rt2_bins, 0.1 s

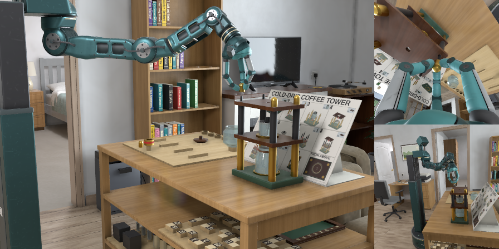R 503 -533 1129, 14 -8 -99, -16 98 -10, 14, tips 0 -15 151, 14 8 151, -14 8 151. Base. Camera -478 -1707 1273, 54 82 -18, 84 -55 -1

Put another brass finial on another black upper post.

0 128 128 126 128 128 128 255 128 128 128 128 128 128 128 128 128 128 128 128
